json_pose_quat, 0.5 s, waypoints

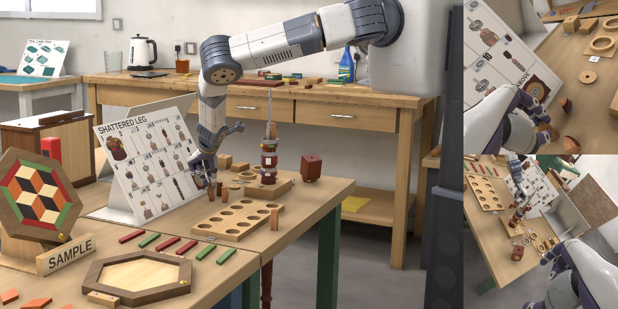R 400 -331 370, 0 0 -100, 62 78 0, 43, tips 15 7 124, 15 87 126, 6 44 74, -10 40 66, -22 39 59. L 601 235 44, -4 -18 -98, -98 19 0, 10, tips 15 -33 125, 24 -55 126, 6 -59 126, -9 -40 61, -21 -40 55. Base. Camera -873 1467 587, 73 -65 -23, -67 -75 0
{"right": {"position": [0.400, -0.331, 0.370], "rotation": [0.001, 0.331, 0.944, 0.001], "gripper": 0.043, "thumb": [0.015, 0.007, 0.124], "index": [0.015, 0.087, 0.126], "middle": [0.006, 0.044, 0.074], "ring": [-0.010, 0.040, 0.066], "little": [-0.022, 0.039, 0.059]}, "left": {"position": [0.601, 0.235, 0.044], "rotation": [0.073, 0.633, -0.768, 0.060], "gripper": 0.010, "thumb": [0.015, -0.033, 0.125], "index": [0.024, -0.055, 0.126], "middle": [0.006, -0.059, 0.126], "ring": [-0.009, -0.040, 0.061], "little": [-0.021, -0.040, 0.055]}, "base": [0.000, 0.000, 0.000]}

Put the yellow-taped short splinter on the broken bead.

{"right": {"position": [0.399, -0.331, 0.369], "rotation": [0.002, 0.332, 0.943, -0.002], "thumb": [0.015, 0.006, 0.124], "index": [0.014, 0.087, 0.126], "little": [-0.021, 0.039, 0.059]}, "left": {"position": [0.601, 0.235, 0.060], "gripper": 0.000, "thumb": [0.015, -0.043, 0.122], "index": [0.023, -0.052, 0.125], "middle": [0.006, -0.053, 0.124], "ring": [-0.010, -0.042, 0.058], "little": [-0.021, -0.041, 0.053]}}
